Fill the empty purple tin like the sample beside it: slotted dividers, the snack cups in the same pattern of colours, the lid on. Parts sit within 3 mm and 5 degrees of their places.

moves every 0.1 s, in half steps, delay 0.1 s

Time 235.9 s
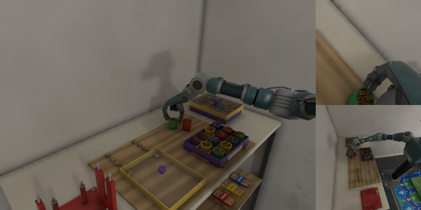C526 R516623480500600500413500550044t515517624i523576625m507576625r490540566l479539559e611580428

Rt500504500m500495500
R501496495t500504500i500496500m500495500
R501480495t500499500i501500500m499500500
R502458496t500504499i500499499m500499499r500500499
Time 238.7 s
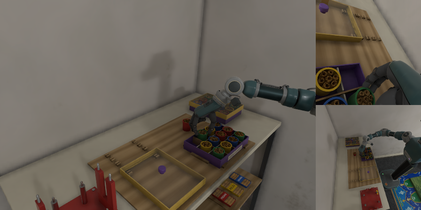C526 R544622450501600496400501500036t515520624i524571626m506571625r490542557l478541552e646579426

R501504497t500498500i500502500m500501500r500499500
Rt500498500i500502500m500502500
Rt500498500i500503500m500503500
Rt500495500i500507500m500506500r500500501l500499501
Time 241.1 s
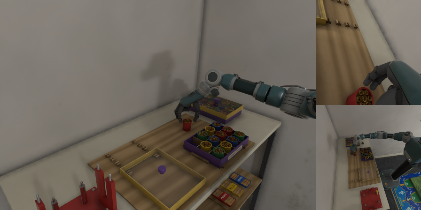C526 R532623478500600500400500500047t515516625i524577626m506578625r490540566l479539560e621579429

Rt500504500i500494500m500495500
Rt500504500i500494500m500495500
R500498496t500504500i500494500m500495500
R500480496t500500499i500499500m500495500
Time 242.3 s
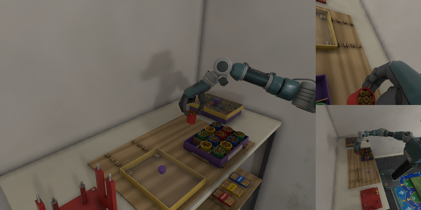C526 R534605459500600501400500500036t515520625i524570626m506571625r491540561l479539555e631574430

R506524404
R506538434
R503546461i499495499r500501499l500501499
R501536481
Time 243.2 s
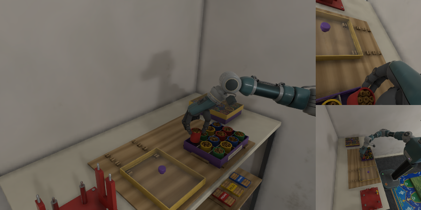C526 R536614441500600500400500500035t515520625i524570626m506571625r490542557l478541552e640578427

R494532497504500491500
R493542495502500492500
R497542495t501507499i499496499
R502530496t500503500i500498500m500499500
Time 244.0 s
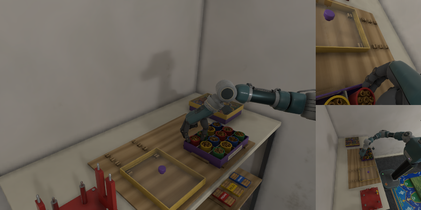C526 R535623441504600501400504500038t515518625i524571626m506572625r490542557l478541552e638582427

Rt500496500i500506500m500505500
Rt500494500i500511500m500507500r500500503l500500502
Rt500501500i500508500m500502500r500497506l501498505
R495484491t500508500i500496500m500495500r500498508l501498507
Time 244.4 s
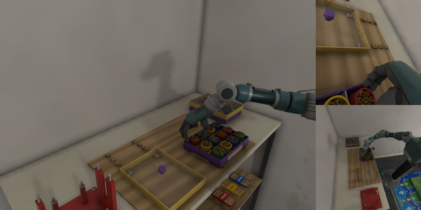C526 R535623441504600501400504500049t515514625i524578626m507578625r490542559l478541553e638581427

R491458484t500507500i500495500m500495500
R473448462500498500500t500507500i500495500m500495500
R453462435498496501500t500502500m500499500
R434480411499494503500t501506499i499497500m500498500r500500499l500500499
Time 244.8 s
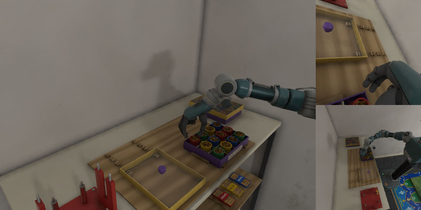C526 R532615436504600501400504499037t515522625i524574626m506573625r490540566l479539559e635580428

R425492400499494503500t500501500i500497500m500498500r500500501l500500501e431514501
R421498393499494503500t500503499r499500500l501500500e424518496
R421500393499494503500t500498500i500498500r500500501l500500501e419518492
R427506399499494503500
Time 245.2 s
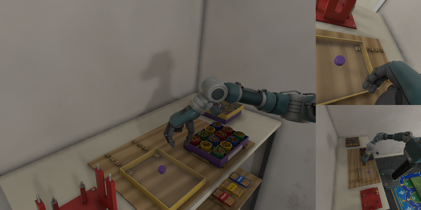C526 R516613416502600501400502495031t515525624i524571626m506571625r490540566l479539560e621584428

R437510412499496503500
R452520433499496503500
R468528454
R485528474
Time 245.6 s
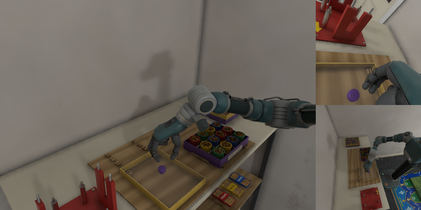C526 R504616400501600500400501491032t515523624i523570626m506571625r490540566l479539560e605588424

R496514489
R500504496
hold
hold
R500516496
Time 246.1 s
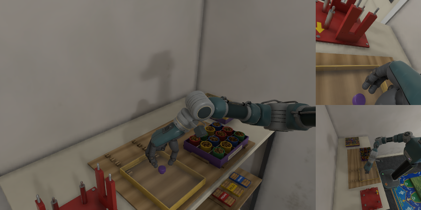C526 R503618398500600500400500491032t515523624i523570626m506571625r490540566l479539560e604590422

R500536496i500499500
R500542496t500504500i500494500m500495500
R500530496
R500516496t500504500i500494500m500495500
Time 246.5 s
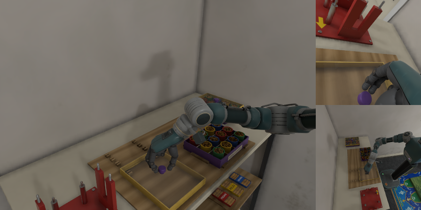C526 R503624398500600500400500491028t515525624i523567626m506568625r490540566l479539560e605592421

Rt500504500i500494500m500495500
Rt500504500i500494500m500495500
Rt500499500i500499500m500495500
Rt500505499i500497499m500498499r500500499l500500499
Rt501514496i499494497m500496497r500500497l500500497
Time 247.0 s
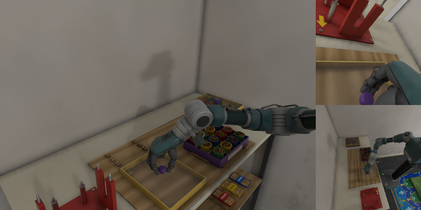C526 R503625398500600500400500491021t515526625i524562626m507563626r490540566l479539560e605593421

Rt502522493i498490496m499493496l501500497
Rr500500497
R501498497i498490497m499491497r500500497l501501497
R501496497r500500497
R500486496r500500497
R500474496r500500497l500500498
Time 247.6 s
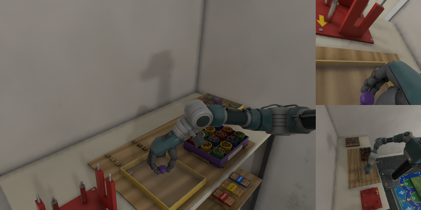C526 R503625398500600500400500491018t515529624i523562625m506563625r490540561l479540555e605593421

R500456496
R501436497t502519494m500491496r500501497l500500498
R513424506500510500500
R528422521500522500500
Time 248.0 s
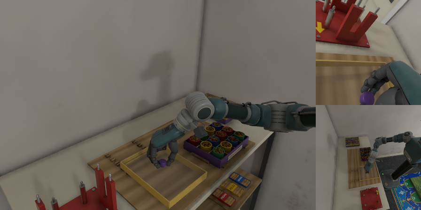C526 R503617398500600500400500492018t515529624i523561625m506563625r490540558l479540553e603590422

R549442536500536500500r499501499l500501499
R564468551500550500500
R573490557500558500500e572484516
R574498559499558498500r500501499l500501499
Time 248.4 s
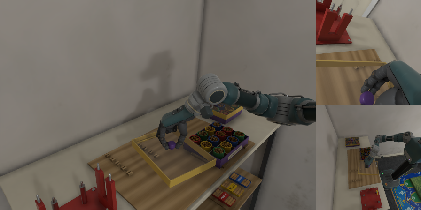C526 R512605405499600500401499516018t515529624i523561625m506563625r490541557l478541552e610585426

R573500557501558497500
R573500557501560497500
R573500557502560499500
R574502559502558499500
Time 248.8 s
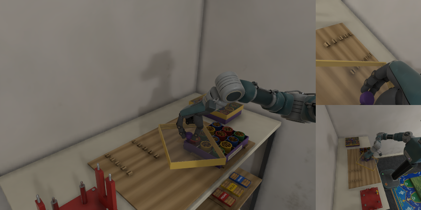C526 R527605418500600500417500555018t515529624i523561625m506563625r490542556l478542551e623583428

R575502558500558500500
R574500559499558498500
R573500557501558497500
R570502556501558497500e544482500
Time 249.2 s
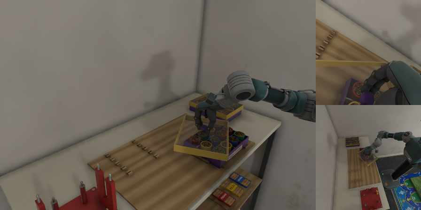C526 R542605431499600500447500585018t515529624i523561625m506563625r490542556l478542551e633582427

R566512550502552499500
R558520545502546499500
R540530530500532500500
R521532516500518500500
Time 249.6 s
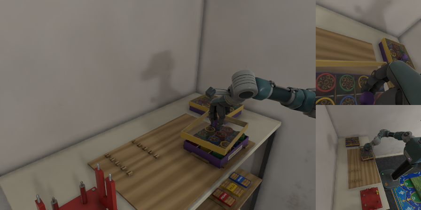C526 R556607443500600500482500598018t515529624i523561625m506563625r490542556l478542551e641580427

R507526505501508497500
R502514499
hold
hold
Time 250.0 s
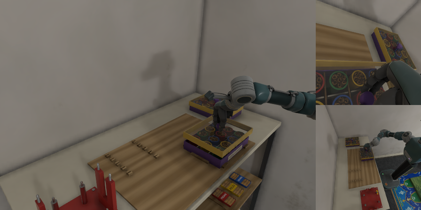C526 R559612446500600500491500600018t515529624i523561625m506563625r490542556l478542551e643582426

hold
R492506498499498494500t500517495m500493497r500501500
R484512500497498490500t500515496i499491497
R486518499498498492500t500514497i499492498m500494498
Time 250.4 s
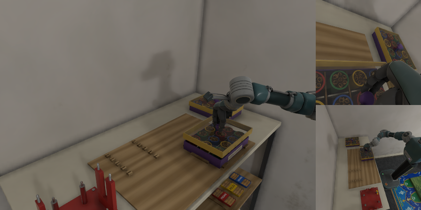C526 R558613446503600500490501599018t515529624i523561625m506563625r490543556l478542551e642582426

R496518498t501513497i499493498
R509512495m500495498
R513504495t501512497i499494498
R511502496502500503500
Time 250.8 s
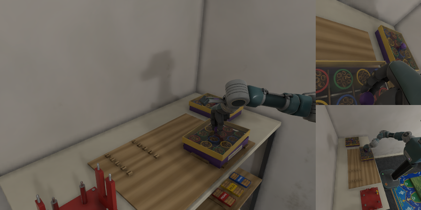C526 R558616446505600499489502599019t515528624i524561626m506563625r490543556l478542551e640583426

R507504496501500506500
R502506496501500506500
R500506496501500506500
R500506496
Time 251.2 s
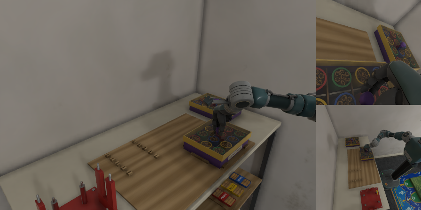C526 R559617446501600500490501599019t515528624i524561625m506563625r490543556l478542551e643583425

R498506497499500503500
hold
hold
R500516496
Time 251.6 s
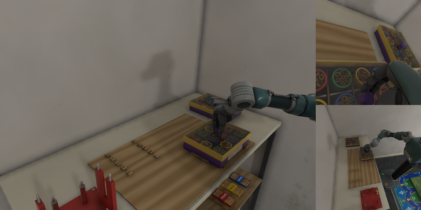C526 R559617446499600499490501599019t515528624i524561625m506563625r490543556l478542551e644583425

R500528496
R500534496
R501532497
R501530497
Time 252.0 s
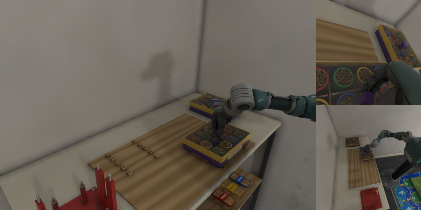C526 R559618446498600500490500599019t515528624i524561625m506563625r490543556l478542551e644584424

R500528496
R501516495
R501502495
R501500495
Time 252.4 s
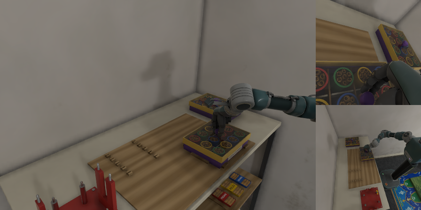C526 R559618446499600499490501599019t515528624i524561625m506563625r490543556l478542551e644584424

hold
hold
hold
Rt501508498i499495499m500496499
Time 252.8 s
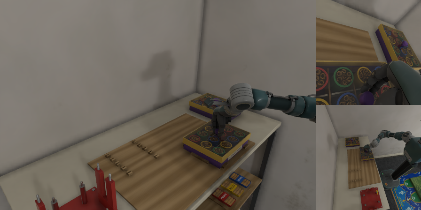C526 R559618446499600499490501599019t515528624i524561625m506563625r490543556l478542551e644584424

R500500496t500503500i500498500m500499500
Rt500499500i500501500m500501500
Rt500499500
R500500496t500498499i500502499m500502499
R500496496t500498500i500502500m500502500
R501478497t500495500i500507500m500506500r500499501l500499501
R501456497t500492500i500511500m500509500r500500503
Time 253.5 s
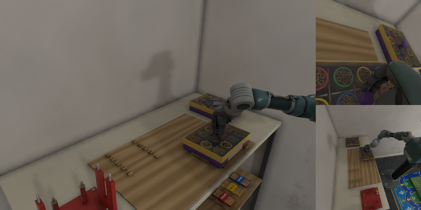C526 R559618446500600499490501599024t515526624i524564625m506565625r490543556l478542551e644583424

R500438493t500494500r500499504l501498505e494472513
R501430486t500497500i500505500r500498507l501499503
R506422475l500499503
R510418466r500499504l500499504e495464515
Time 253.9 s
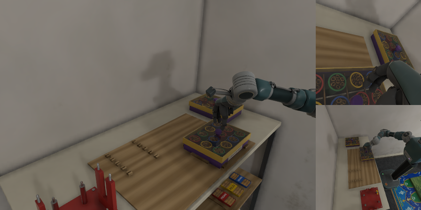C526 R559606445499600500490500599040t515519624i524574625m506574625r490542560l479540555e643579426

R509428467r500500502e500454516
R507448473r500500502l501500504e505454513
R503474482
hold
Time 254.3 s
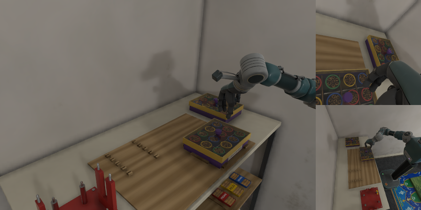C526 R561592440500600500490500599040t515519624i524574626m506574625r490540565l478539559e641572430

hold
hold
hold
hold
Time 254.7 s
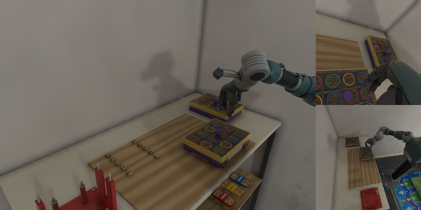C526 R562591439500600500490500599040t515519624i524574626m506574625r490540566l479539560e640571430

hold
hold
hold
hold
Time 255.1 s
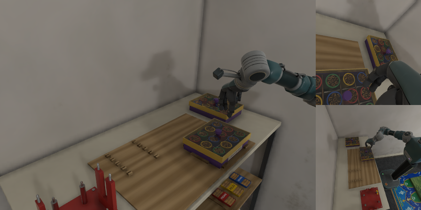C526 R562591439500600500490500599040t515519624i524574626m506574625r490540566l479539560e640571430

hold
hold
hold
hold
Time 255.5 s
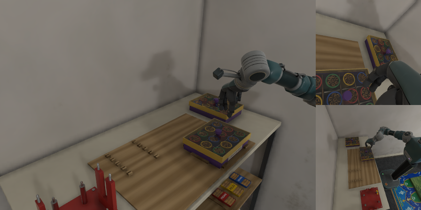C526 R562591439500600500490500599040t515519624i524574626m506574625r490540566l479539560e640571430

done
